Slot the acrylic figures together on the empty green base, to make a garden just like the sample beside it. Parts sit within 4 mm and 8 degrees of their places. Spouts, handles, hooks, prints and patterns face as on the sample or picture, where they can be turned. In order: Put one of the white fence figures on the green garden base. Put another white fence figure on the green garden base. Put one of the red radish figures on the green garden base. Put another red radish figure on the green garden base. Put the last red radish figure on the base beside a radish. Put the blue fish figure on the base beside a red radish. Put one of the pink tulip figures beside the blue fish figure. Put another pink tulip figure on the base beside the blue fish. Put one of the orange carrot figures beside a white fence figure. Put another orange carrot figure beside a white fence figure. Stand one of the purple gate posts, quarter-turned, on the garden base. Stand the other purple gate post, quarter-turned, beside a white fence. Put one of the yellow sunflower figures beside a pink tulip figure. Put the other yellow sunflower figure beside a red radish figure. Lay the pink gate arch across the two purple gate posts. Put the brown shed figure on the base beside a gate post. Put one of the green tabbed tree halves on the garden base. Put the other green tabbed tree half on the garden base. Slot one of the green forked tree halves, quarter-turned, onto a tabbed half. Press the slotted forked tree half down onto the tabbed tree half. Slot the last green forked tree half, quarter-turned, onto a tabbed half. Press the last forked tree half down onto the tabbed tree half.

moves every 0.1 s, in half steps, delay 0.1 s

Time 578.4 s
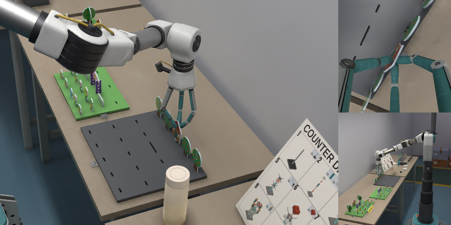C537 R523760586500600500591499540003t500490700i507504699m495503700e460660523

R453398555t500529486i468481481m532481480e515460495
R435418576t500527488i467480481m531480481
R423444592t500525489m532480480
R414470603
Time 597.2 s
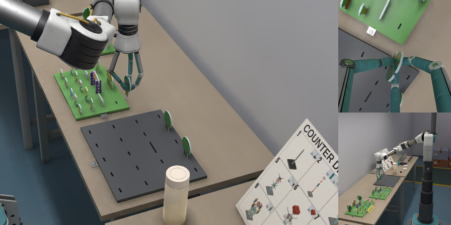C537 R480757626501600500592499540000t500493698i504504698m496504698e457667539

R462554544
R478546523
R492528509
hold
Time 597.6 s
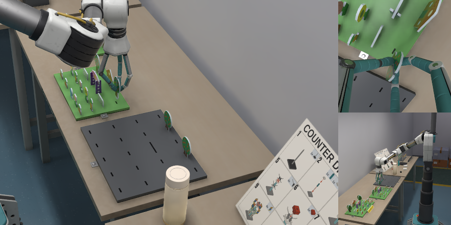C537 R474765633502600501592498540000t500493698i504504698m496504698e455671545

hold
R497498500
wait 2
R497498500
R497502500
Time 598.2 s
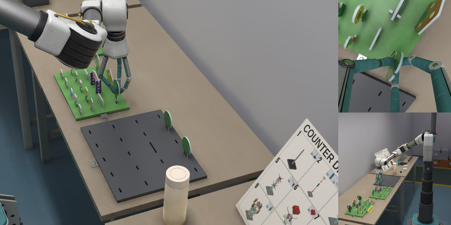C537 R473767633502600501592498540000t500493698i504504698m496504698e454672545

R498506499
R498508499
R497510500
R497510500
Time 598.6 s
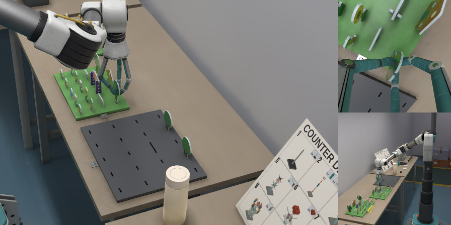C537 R473769633502600501592498540000t500493698i504504698m496504698e453673545

R497510500
R499510502
R497512500
R497514500
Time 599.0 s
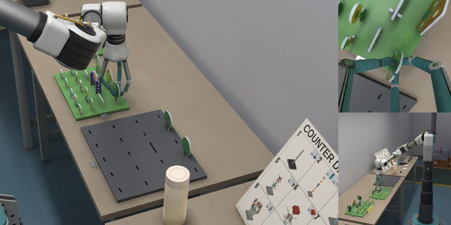C537 R474770633502600501592498540000t500493698i504504698m496504698e453673546

R497512500t500525489
hold
hold
hold
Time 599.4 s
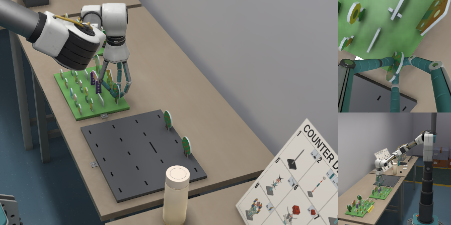C537 R474771633502600501591498540000t500493697i504504698m496504698e453674546

R497504500t500513495i483489492m517489492
R500502500t500499500i500500501m500500501
Ri501500500m499500500
R499498502t500499500i501501500m499501500
R497482500t500499500i501501499m499501499
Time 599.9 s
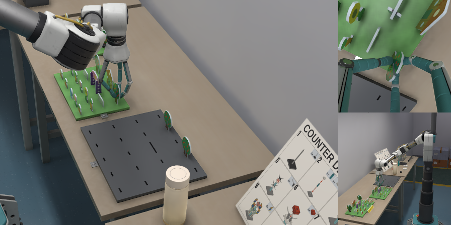C537 R474771633502600501591498540003t500491698i505505699m495505699e453674546

R497460500t500498500i502501500m498501500
R498426499t500494500i506503500m494503500e521466484
R502400494t500494501i506502500m493502500
R526398470i505501500
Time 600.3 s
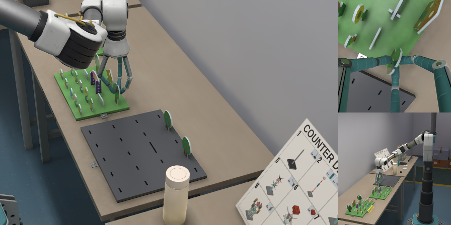C537 R474762633502600501592498540015t500485698i511508699m489508699e455670544

R551414441t500500501
R574440414m499500501
R586460400499500502500
R591478394e513466427
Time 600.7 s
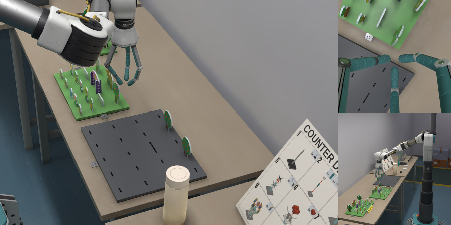C537 R483751623502600501592498540018t500485699i513508699m486508699e458664536

R593486392t500499500
R594492394499500502500
R594496394
R594498394
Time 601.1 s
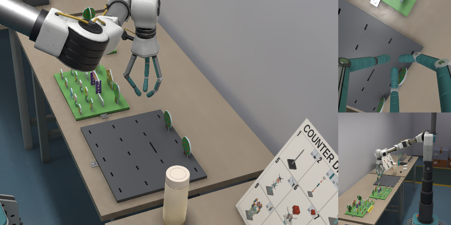C537 R500749603501600501592499540019t500484699i513508699m486508700e460659522

R593502392
R593506392e502480464
R593510392
R591518397
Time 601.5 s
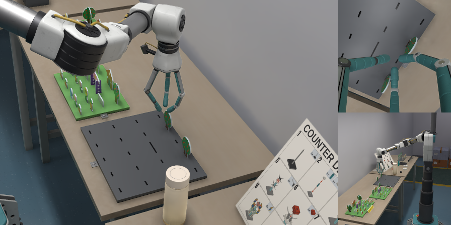C537 R516751586500600501592499540019t500484699i513508699m486508700e460656515

R586528400
R568544421
R547556443
R523556470
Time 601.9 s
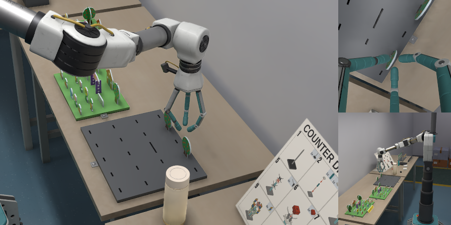C537 R528757572500600501592500540019t500484699i513508699m486508700e459657515

R509546487498500499500
R500528497
hold
hold
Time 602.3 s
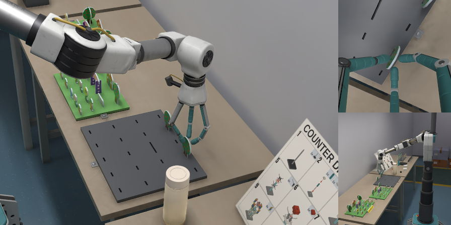C537 R530764570500600500592500540019t500484699i513508699m486508700e459660518

hold
hold
R497498500t500504500i497498500m505497499
hold
R496500499t500504500i497498500m505497500
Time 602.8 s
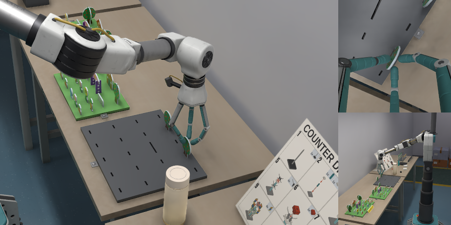C537 R530764570500600500592500540012t500487699i511506699m490506699e459660518

Rt500504500i497498500m504498500
Rt500504500i497498500m504498500
R497494500t500504500i497498500m504498500
R497480500t500499500i496498500m499500500
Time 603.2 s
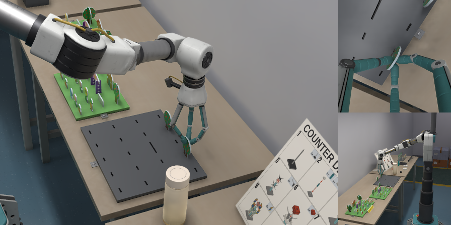C537 R530764569500600500592500540006t500490700i508505699m493504700e459660518

R496462502500498500500m499500500
R488440511500490500500i495497500
R479426521500478500500t500512496i489493495m514492494e508466478
R466426537500466500500t500522491i477487487m526485487
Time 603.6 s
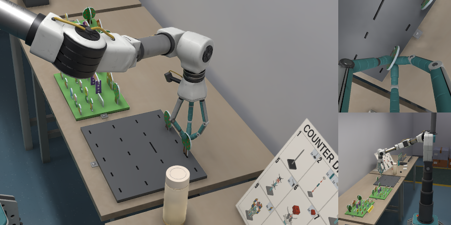C537 R529757571501600500590499545002t500490699i504503700m494504699e459657515

R455434546500458500500t500530486i468481479m535480479
R446446557502454501500t500527488
R439456561502454501500i469481481m533480480
R438462566500454500500
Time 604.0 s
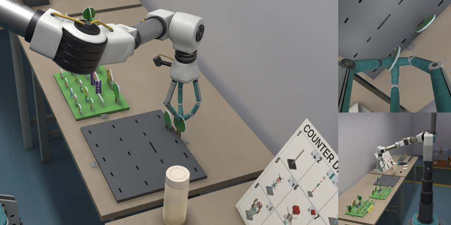C537 R523748578501600501578499562000t500493698i503503698m496503698e460653512

R437466567500452500500
R436470569500452500500
R436474569502452501500e506492518
R436476569502454501500e507492522
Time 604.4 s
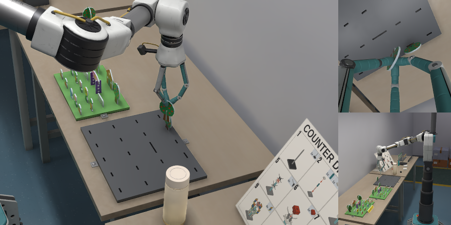C537 R511743590500600501556499583000t500493698i503503698m496503698e461652514

R436478569502454501500
R434480570500452500500
R434482570500452500500
R434482570501452498500
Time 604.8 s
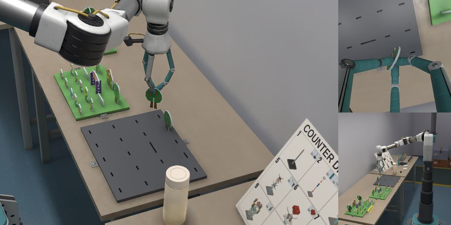C537 R501740602500600501531499595000t500493698i503503698m496503698e462652519

R434482570503452500500
R434484570502452501500
R434486570502452501500e506496545
R434488570500454500500
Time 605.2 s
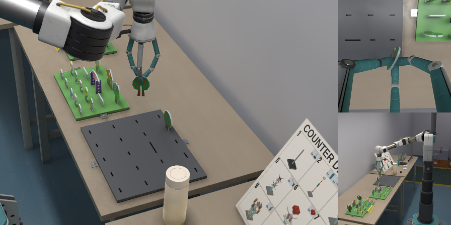C537 R491738613499600502504498600000t500493698i503503698m496503698e463652525

R434492570501454498500
R434494570501454498500
R436500569501454498500
R437508567500454500500
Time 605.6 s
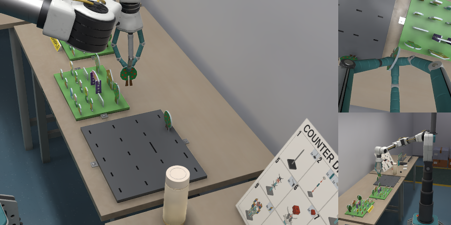C537 R482737623499600502481497598000t500493698i503503698m496503698e463652532

R442518561500458500500
R458526546500472500500
R475530526
R488522511
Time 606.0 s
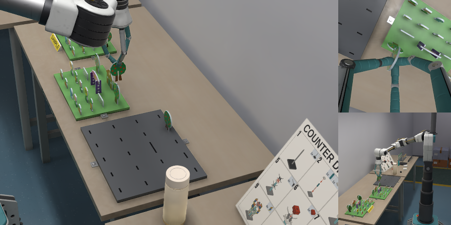C537 R473740633499600502461498592000t500493698i503503698m496503698e463654541

hold
hold
hold
hold
R499498502500502500500
